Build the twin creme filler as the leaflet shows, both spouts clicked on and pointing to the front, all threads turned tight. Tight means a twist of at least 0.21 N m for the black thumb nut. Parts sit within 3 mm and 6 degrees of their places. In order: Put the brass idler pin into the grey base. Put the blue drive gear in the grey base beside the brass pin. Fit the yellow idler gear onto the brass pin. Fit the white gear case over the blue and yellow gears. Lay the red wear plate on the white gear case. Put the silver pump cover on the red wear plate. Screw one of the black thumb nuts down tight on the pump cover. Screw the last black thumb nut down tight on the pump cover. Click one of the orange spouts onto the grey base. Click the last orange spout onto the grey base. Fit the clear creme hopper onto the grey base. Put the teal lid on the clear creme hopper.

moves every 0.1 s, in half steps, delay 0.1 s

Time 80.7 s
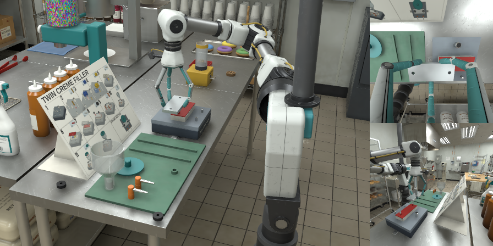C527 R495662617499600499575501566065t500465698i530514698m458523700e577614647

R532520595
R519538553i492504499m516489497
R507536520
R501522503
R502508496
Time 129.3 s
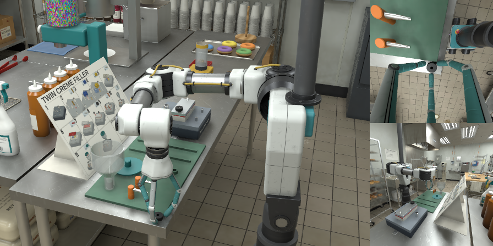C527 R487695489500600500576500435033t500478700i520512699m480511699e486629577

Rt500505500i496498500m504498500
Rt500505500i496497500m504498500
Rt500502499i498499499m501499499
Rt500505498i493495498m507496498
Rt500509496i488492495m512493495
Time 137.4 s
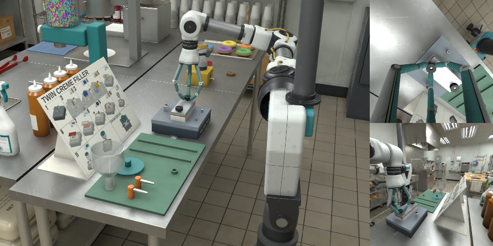C527 R508672644499600500471500404023t500482699i515510698m483508699e596617645

R503500495498648499500
R503500495498648499500
R503500495498640499500t500512496i485490494m518491494
R502500496498602499500t500504499i495497498m506497498
R502500496498558499500t500499500i500501500m499500500
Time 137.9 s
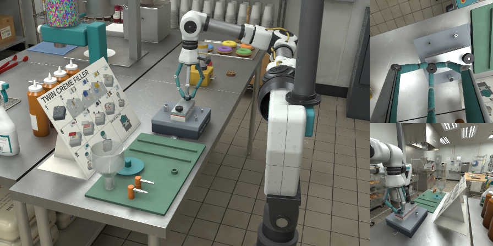C527 R508672644499600500405499470024t500483699i515511698m483510699e596617645

Rt500498500i500501500m499500500
R502500496500508500500t500498500i501501500m498500500
R502498496t500498500i502501500m498500500
Rt500497500i502501500m497501500
Rm498501500
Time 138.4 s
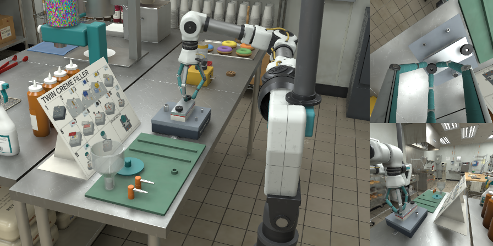C527 R508672644499600500402499480031t500479699i518513698m479511699e596617645

R501496498500492500500t500497500i501500500m500501500
R501496498500452500500i502500500m500501500
R499496497500404500500t500498501i502500501
R500498496502366501500i502500501
R500498496502350501500
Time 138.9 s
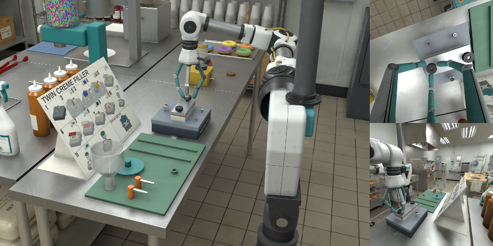C527 R508672644500600499418499442036t500476700i521513699m478512699e596617645

R502498496502344501500
R501496498502344501500
R501496498500342500500
R501496498500342500500
R502496496500342500500t500499500i501500500
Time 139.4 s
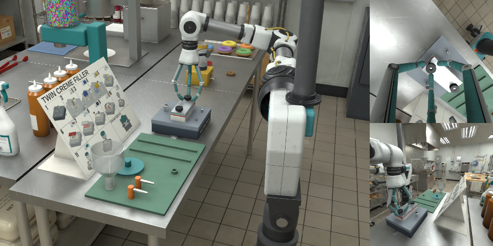C527 R508672644500600500515500401036t500476700i521513699m478512699e596616645

R502498496502342501500
R502498496502342501500
R501496498502342501500
R499496497500344500500
R499496497500344500500
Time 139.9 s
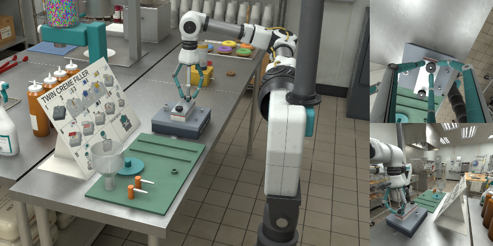C527 R508672644500600500595500469037t500475700i522513699m478512699e596616645

R500498496500342500500
R502496496500342500500
R502496496500342500500
R501496498500342500500
R501498498499342502500
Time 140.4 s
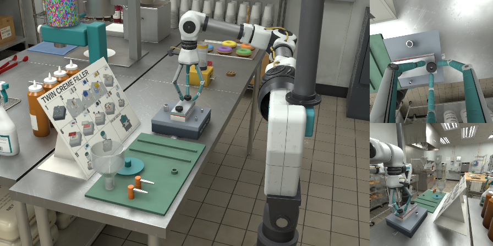C527 R508672644500600500570500571037t500475700i522513699m478512699e595616645

R501498498499342502500
R502496496500344500500
R502496496500344500500
R500496496500342500500
R499498497500342500500
